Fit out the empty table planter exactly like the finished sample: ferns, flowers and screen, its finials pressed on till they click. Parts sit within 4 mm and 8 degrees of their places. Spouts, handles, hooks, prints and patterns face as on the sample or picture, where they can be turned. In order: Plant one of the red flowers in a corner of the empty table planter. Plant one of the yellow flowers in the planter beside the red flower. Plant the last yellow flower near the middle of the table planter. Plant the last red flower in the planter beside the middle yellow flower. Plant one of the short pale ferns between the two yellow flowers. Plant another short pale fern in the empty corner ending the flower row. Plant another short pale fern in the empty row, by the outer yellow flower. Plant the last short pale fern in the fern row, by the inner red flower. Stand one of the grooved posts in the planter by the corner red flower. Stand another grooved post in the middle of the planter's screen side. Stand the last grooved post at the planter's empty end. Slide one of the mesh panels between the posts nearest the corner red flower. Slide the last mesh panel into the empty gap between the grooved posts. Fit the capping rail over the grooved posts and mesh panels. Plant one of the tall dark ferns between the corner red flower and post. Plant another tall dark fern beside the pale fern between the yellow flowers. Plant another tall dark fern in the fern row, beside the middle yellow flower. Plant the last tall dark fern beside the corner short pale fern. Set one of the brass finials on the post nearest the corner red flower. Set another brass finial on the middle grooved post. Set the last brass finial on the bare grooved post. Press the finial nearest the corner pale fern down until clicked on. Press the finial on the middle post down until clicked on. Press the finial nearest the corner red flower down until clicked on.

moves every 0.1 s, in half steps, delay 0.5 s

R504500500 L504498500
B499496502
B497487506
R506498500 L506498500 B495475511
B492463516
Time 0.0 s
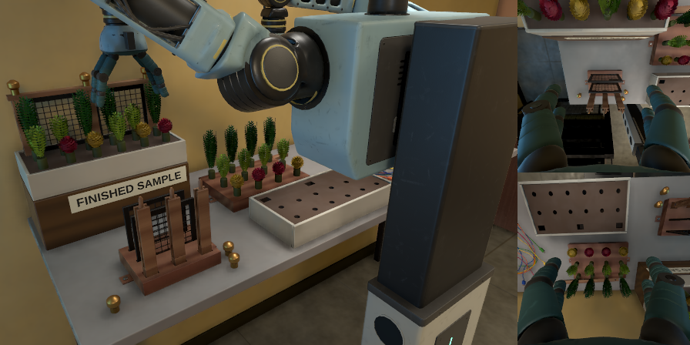C524 R509552500500600500419500442112t519434631i519566631m481566631r481434631e581507524 L435544452500600500581500558112t519566631i519434631m481434631r481566631e447484377

B490453521
B488445524
B488440526
B488438527
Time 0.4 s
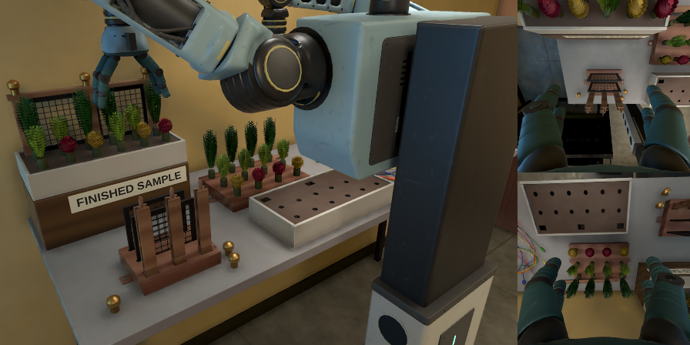C524 R512552501501600500420501440112t519434631i519566631m481566631r481434631e585507527 L438544452501600500580499560112t519566631i519434631m481434631r481566631e453483377

B488439527
B488443525
B490449523
B491458519
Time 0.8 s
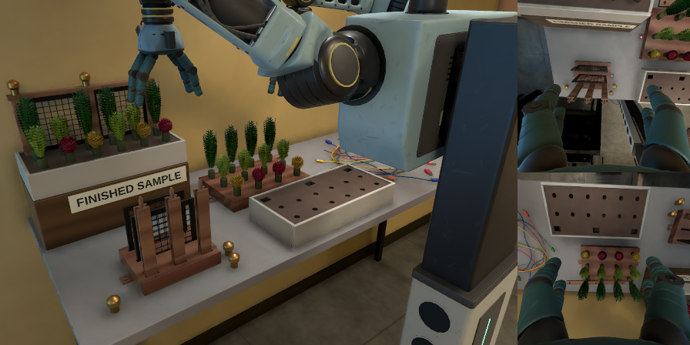C524 R528552508500600500424500435112t519434631i519566631m481566631r481434631e598507538 L459544454500600500576500565112t519566631i519434631m481434631r481566631e477483379

B493469514
B496481508
hold
hold
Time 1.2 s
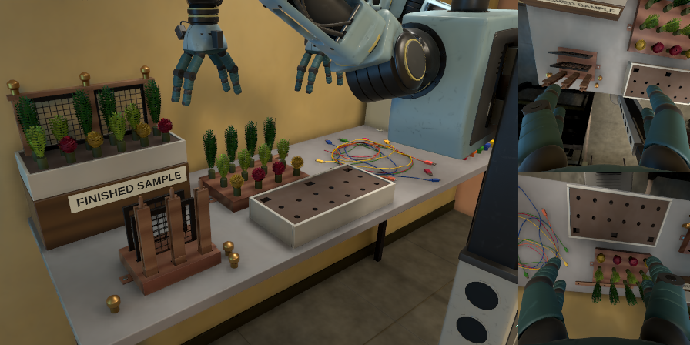C524 R544552516500600500429500429112t519434631i519566631m481566631r481434631e611507551 L479544457500600500571500571112t519566631i519434631m481434631r481566631e502484384

hold
hold
hold
hold
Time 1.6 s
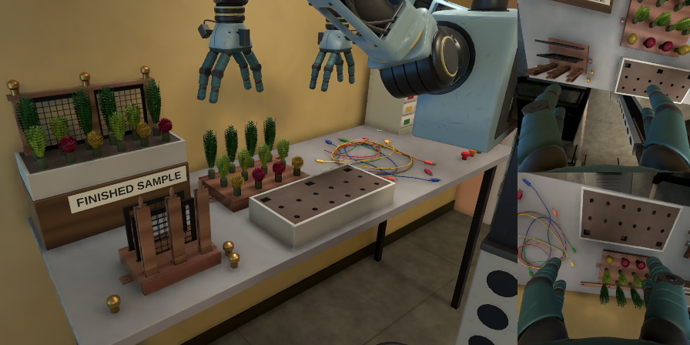C524 R550552520500600500431500427112t519434631i519566631m481566631r481434631e615507557 L486544459500600500569500573112t519566631i519434631m481434631r481566631e512484386

hold
hold
hold
hold
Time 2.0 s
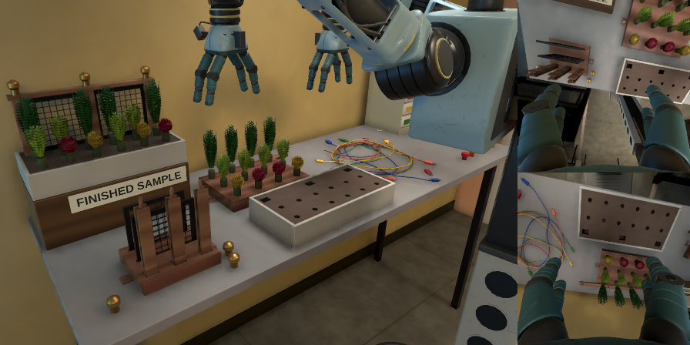C524 R549552519500600500431500427112t519434631i519566631m481566631r481434631e615507556 L485544458500600500569500573112t519566631i519434631m481434631r481566631e511484386

hold
hold
R513502519t500507500i500493500m500493500r500507500 L511514485t500493500i500507500m500507500r500493500
R524504541t500512500i500488500m500488500r500512500 L520532467500502500500t500488500i500512500m500512500r500488500
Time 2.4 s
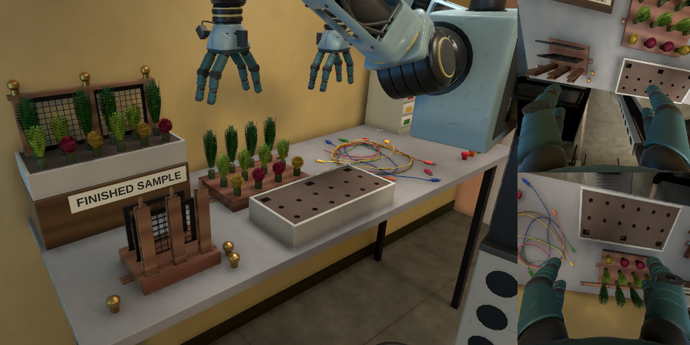C524 R549552519500600500431500427112t519434631i519566631m481566631r481434631e615507556 L485544458500600500569500573112t519566631i519434631m481434631r481566631e512484386

R540508574t500511500 L535556442t500488500i500512500m500512500r500488500
R551510596t500511499i500489499m500489499r500511499 L546572424500504500500t500489500i500511500m500511500r500489500
R557512605t500511500i500489500m500489500r500511500 L552578419t500489500i500511500m500511500r500489500
R555514604t500511500i500489500m500489500r500511500e581516522 L552578421t500489500i500511500m500511500r500489500
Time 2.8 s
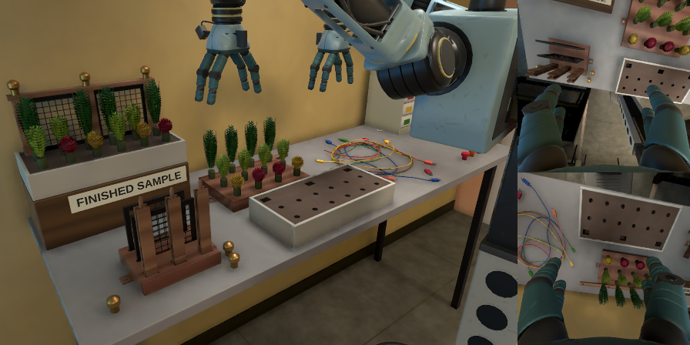C524 R550552520500600500431500427112t519435631i519565631m481565631r481435631e616507557 L486544458500600500569500573112t519565631i519435631m481435631r481565631e512484385

R553512604t500512500i500488500m500488500r500512500 L551578428498504500500t500489500i500511500m500511500r500489500e523584427
R553512606t500512500i500489500m500489500r500511500 L553584429498506500500t500489500i500511500m500511500r500489500e545524442
R557514611t500512500i500489500m500489500r500511500 L555586443498506500500t500489500i500511500m500511500r500489500e548482460
R564514619t500511500i500488500m500488500r500512500 L559584485498508500500t500489500i500511500m500511500r500489500
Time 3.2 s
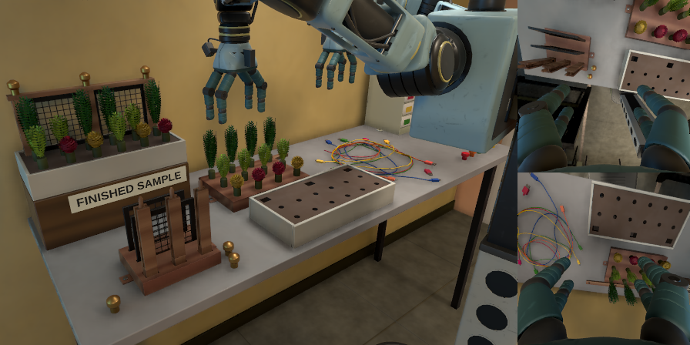C524 R556554534500600500431500427084t519451631i519551631m481551631r481449631e627510561 L491555447500600500570500572085t519550631i519449631m481449631r481551631e512494373

R562514617t500505500i500489500m500489500r500511500 L556574535498508500500t500495500i500510500m500510500r500490500
R551512600t500504500i500495500m500495500r500505500 L539554566t500496500i500505500m500505500r500495500e426716544
R538512578 L520534579502502500500i500502499m500502499r500498499e439748569
R531508561t500509499i500490498m500490498r500510498 L512520582502500500500t500491498i500510498m500510498r500490498e456710594
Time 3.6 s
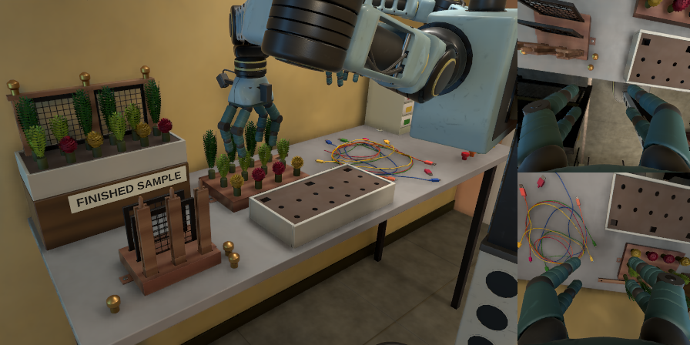C524 R565556551500600499431500427057t519465631i519538631m481538631r481462631e640513564 L499569435500600500571500570059t519536631i519461631m481461631r481539631e518502362

R528504549t500503499i500495499m500495499r500505499 L515514599500502500500t500497499i500504499m500504499r500496499e458652624
R526504541t500499500i500499500m500499500r500501500 L520514619500506502500t500501500i500501500m500501500r500499500e455596644
R519504531 L522514637500508502500t500504501e455554654
L521516645500508502500e459520652
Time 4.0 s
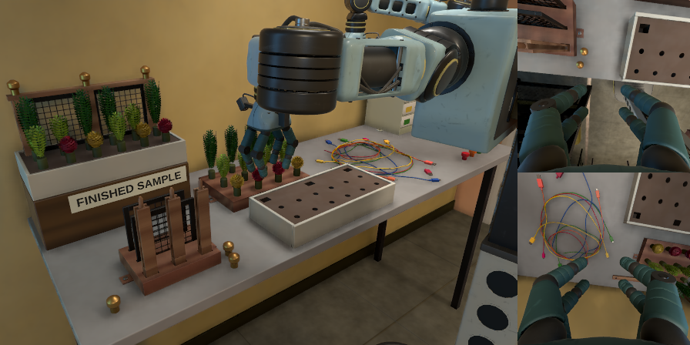C524 R573558568500600499431499427042t519471631i519530631m481530631r481470631e649515564 L506579443500600500574500567044t519530631i519469631m481469631r481531631e510528366

R504500506t500499500 L519518645500506502500e467496646
L517518641500506502500e474476639
L517518639502506502500e486472635
L517518641502506502500e500478634
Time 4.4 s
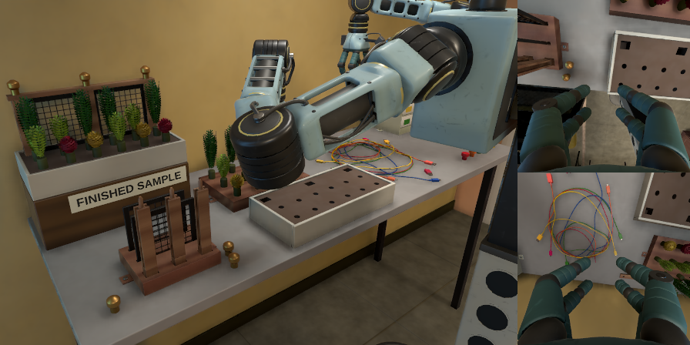C524 R577559576500600500431500427037t519473631i519526631m481526631r481474631e652516564 L508582461501600500575499566039t519528631i519473631m481473631r481527631e503548388

L517520641
L515520641504504502500
L514532631504504500500
L513546615504504500500
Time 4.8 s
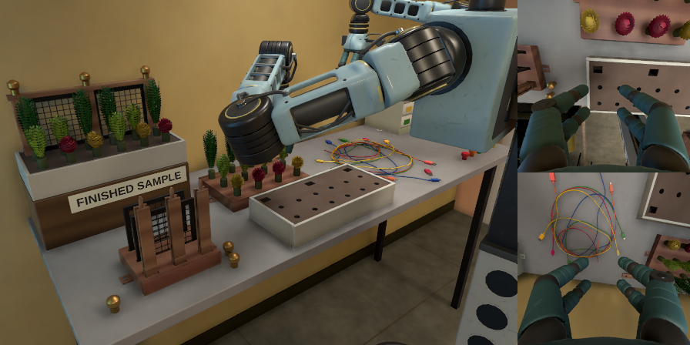C524 R578559577500600500431500427039t519472631i519527631m481527631r481473631e652516564 L511585485500600499578501563040t519529631i519472631m481472631r481528631e498547412

L510568582504504500500
L504586548
L501590518
L498582504
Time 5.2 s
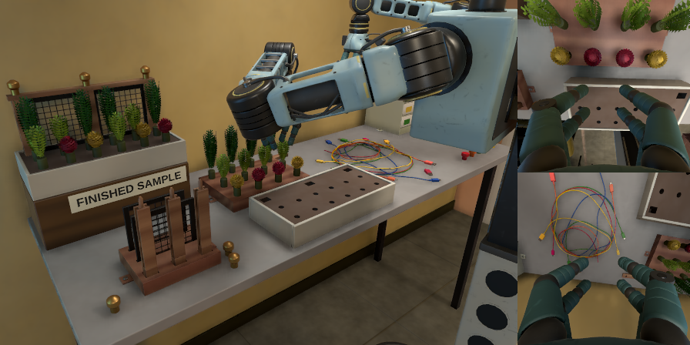C524 R578559577500600500431500427039t519472631i519527631m481527631r481473631e652516564 L514589508500600498579501561040t519529631i519472631m481472631r481528631e502545434

L498568498
L498556496
L500542496
L498530496
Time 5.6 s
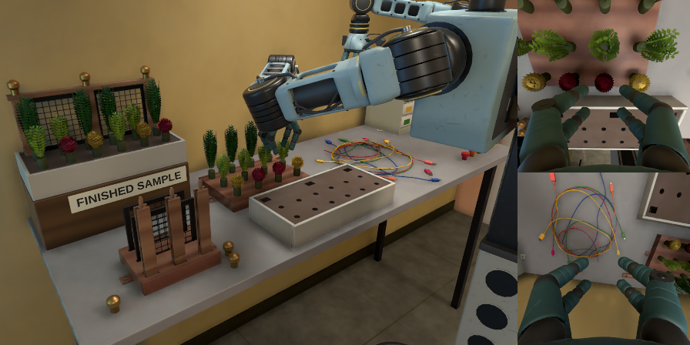C524 R578559577500600500431500427039t519472631i519527631m481527631r481473631e652516564 L515601520500600499580501559040t519529631i519472631m481472631r481528631e508548444

hold
L500508496
hold
hold
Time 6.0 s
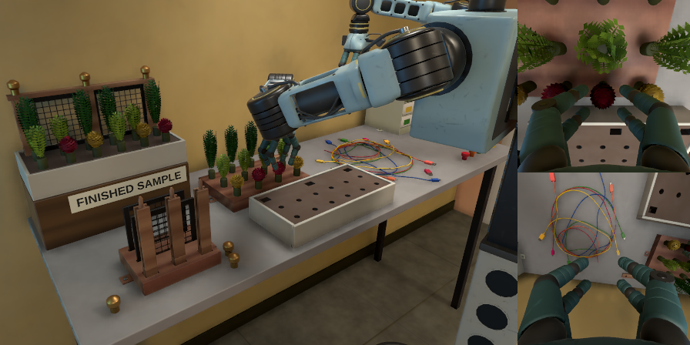C524 R578559577500600500431500427039t519472631i519527631m481527631r481473631e652516564 L515612520500600500580500559040t519529631i519472631m481472631r481528631e510552443

hold
hold
hold
R500496494 L500496496
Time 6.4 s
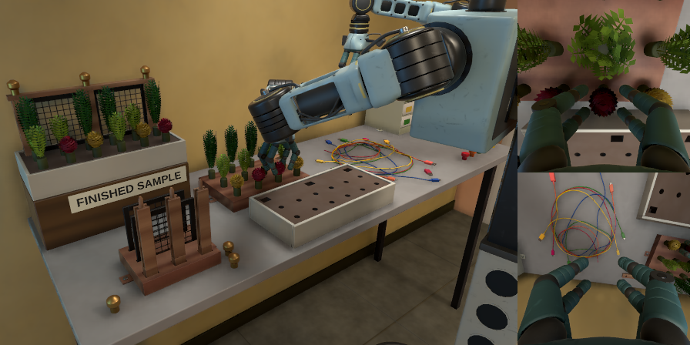C524 R578559577500600500431500427039t519472631i519527631m481527631r481473631e652516564 L515614520500600500580500560040t519529631i519472631m481472631r481528631e510553443

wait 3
Lt500496500i500503500m500503500r500497500
L500500498t500495500i500505500m500505500r500495500
Lt500495500
Lt500495500i500504500m500504500r500496500
Lt500495500i500504500m500504500r500496500
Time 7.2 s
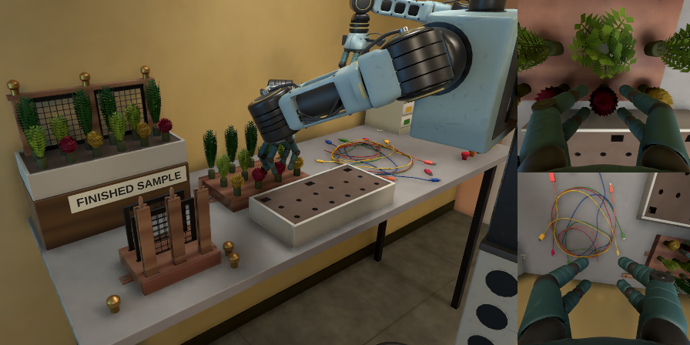C524 R578559576500600500431500427039t519472631i519527631m481527631r481473631e652516564 L515614519500600500580500560040t519529631i519472631m481472631r481528631e510553443

Lt500495500i500504500m500504500r500496500
Lt500495500i500504500m500504500r500496500
L500496496t500495500i500504500m500504500r500496500
L500482496t500500499i500504500m500499500r500496500
L500466496t500500499i500499500m500499500r500496500
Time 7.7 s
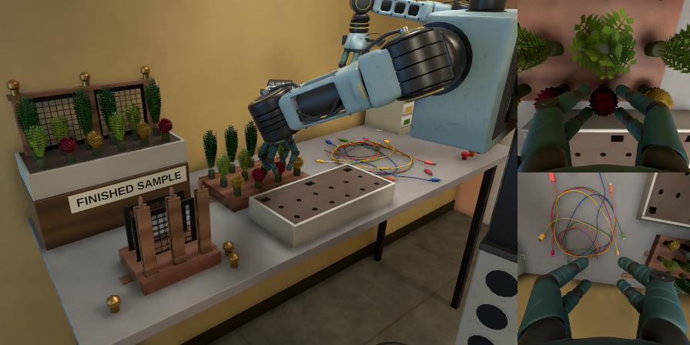C524 R578559576500600500431500427039t519472631i519527631m481527631r481473631e652516564 L515614519500600500580500560029t519522631i519477631m481477631r481523631e510553443

L502450498t500497499i500502499m500502499r500499499
L506442496t500494499i500506498m500507498r500495498
L526436491500506500500i500506498r500496498
L551438486500512500500m500506499r500496499
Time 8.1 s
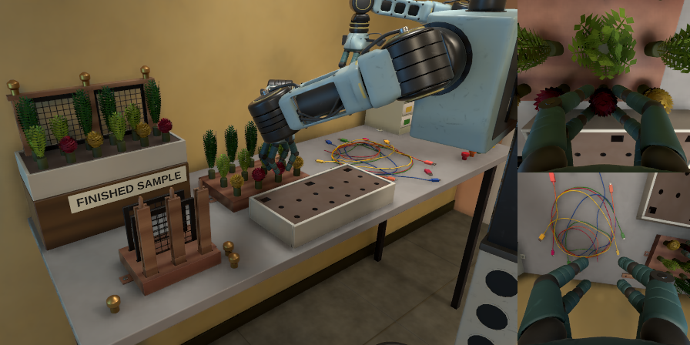C524 R578559576500600500431500427039t519472631i519527631m481527631r481473631e652516564 L515614519500600500580500560022t519518632i519480631m481480631r481519631e510552443

L585446476500518500500m500505499
L609458471498524500500e508508506
L627470466498526500500i500506499r500495499
L633480466498528500500
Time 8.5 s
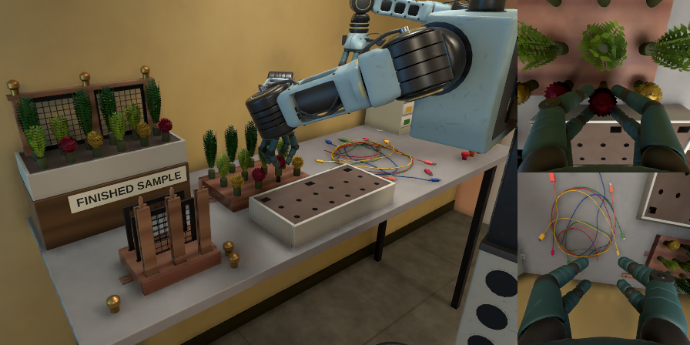C524 R578559576500600500431500427039t519472631i519527631m481527631r481473631e652516564 L515606519500600500580500559021t519517631i519480631m481480631r481518630e508549443

L636484464500530498500
L636484464500530498500t500496499e517494531
L636486464500530498500e522486541
L636486464498530498500e526478549
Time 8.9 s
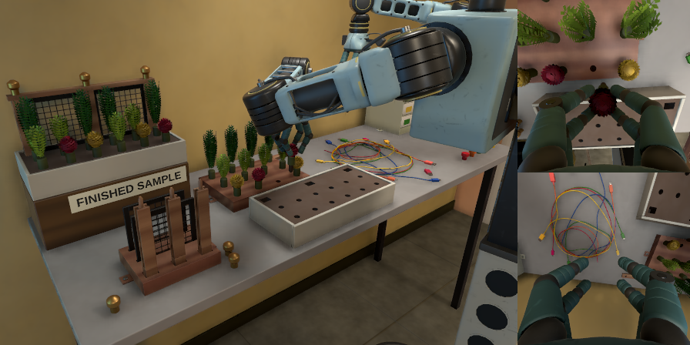C524 R578559576500600500431500427039t519472631i519527631m481527631r481473631e652516564 L529597516499600500586500551020t519516631i519480631m481481631r481518631e508549443

L636490464498530498500e533478555
L632494464498528498500
L617508469500526500500
L595522474500520498500
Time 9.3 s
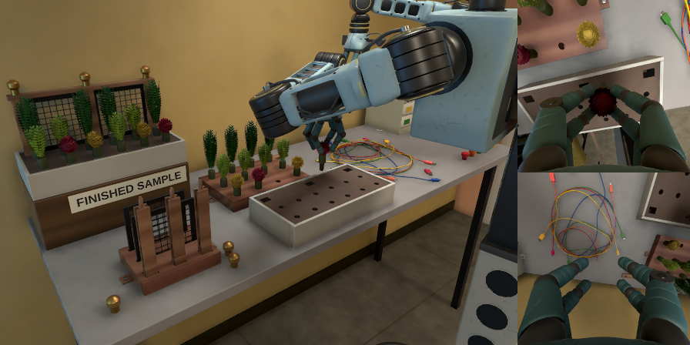C524 R578559576500600500431500427039t519472631i519527631m481527631r481473631e652516564 L551594511499600501593501536019t519516631i519481631m481481631r481517631e511550447

L563534481500514498500
L533542488
L512542493
L504536496
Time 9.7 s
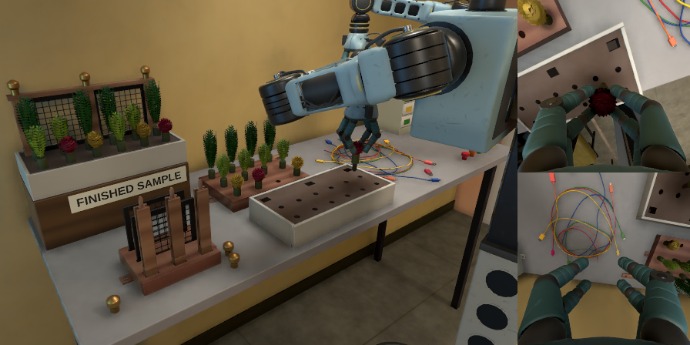C524 R578559576500600500431500427039t519472631i519527631m481527631r481473631e652516564 L573593505499600500598501520019t519516631i519480631m481481631r481517631e517547456

L502528496
L500520498
hold
hold
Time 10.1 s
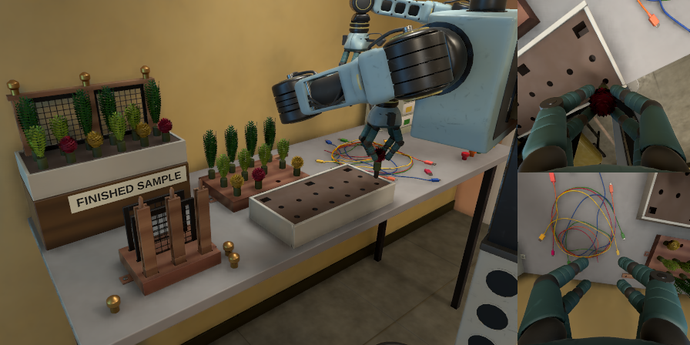C524 R578559576500600500431500427039t519472631i519527631m481527631r481473631e652516564 L583599503500600500599500512019t519516631i519480631m481481631r481517631e521550458

L500500496
hold
hold
L500510498
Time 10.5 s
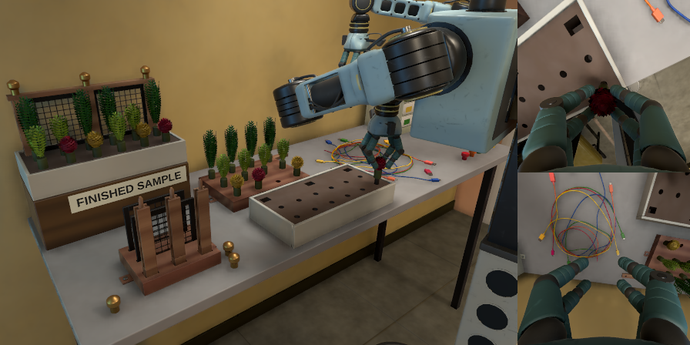C524 R578559576500600500431500427039t519472631i519527631m481527631r481473631e652516564 L583604503500600500599500512019t519516631i519480631m481481631r481517631e522551458

L500518498
L502524498
L502524498
hold
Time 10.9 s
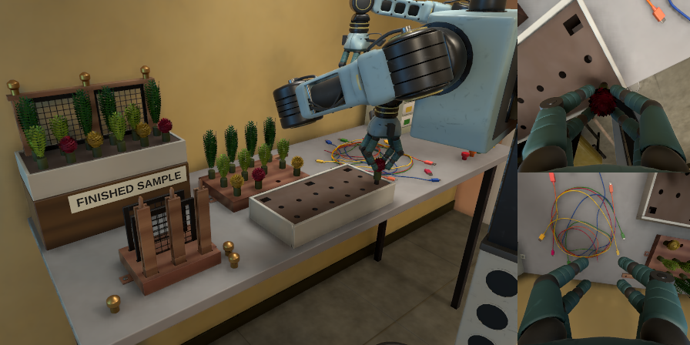C524 R578559576500600500431500427039t519472631i519527631m481527631r481473631e652516564 L583604503500600500599500512019t519516631i519480631m481481631r481517631e522551458

L500508498
hold
hold
Lt500498499i500503499m500502499r500498499
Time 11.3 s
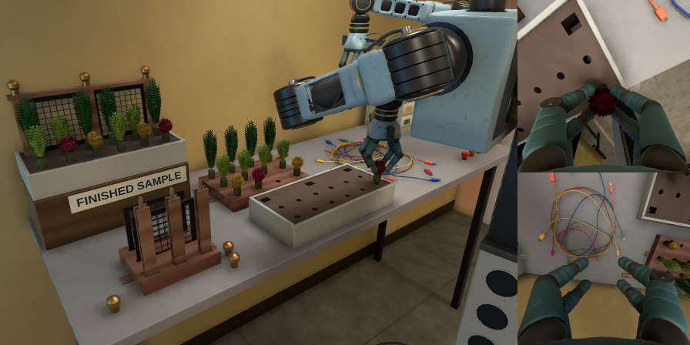C524 R578559576500600500431500427039t519472631i519527631m481527631r481473631e652516564 L583607503500600500599500512019t519516631i519480631m481481631r481517631e522552457

Lt500501500i500499500m500499500r500501500
Lt500502500i500497500m500498500r500502500
Lt500504500i500495500m500496500r500504500
Lt500512500i500489500m500489500r500511500
Lt500512500i500492500r500511500
Lt500508500i500495500m500494500r500508500
Li500499500m500499500r500503500
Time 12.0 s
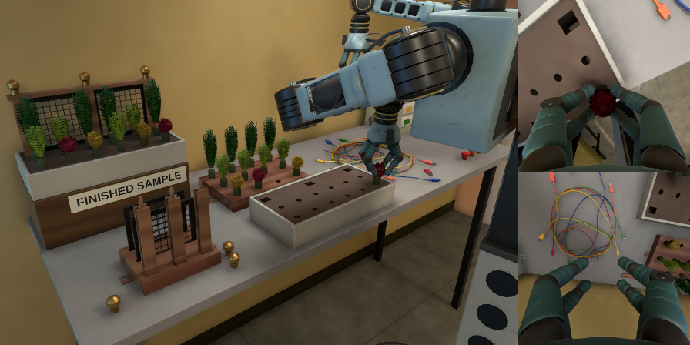C524 R578559576500600500431500427039t519472631i519527631m481527631r481473631e652516564 L583608503500600500599500512020t519517631i519480631m481480631r481518631e522553457

L500490498
L500474498
L500456498
L500444496
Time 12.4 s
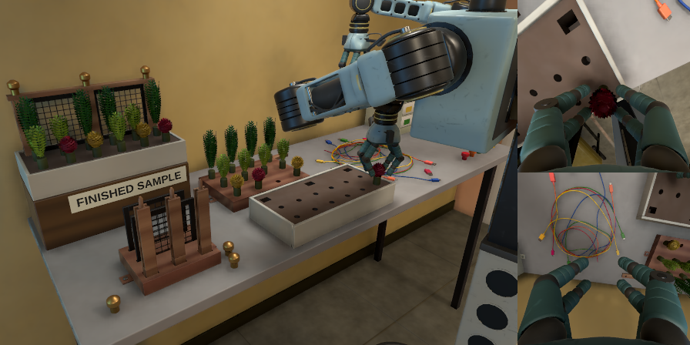C524 R578559576500600500431500427039t519472631i519527631m481527631r481473631e652516564 L583608503500600500599500512040t519528631i519472631m481471631r481527631e522553457

L484442505
L461446518
L427460533
L402476549
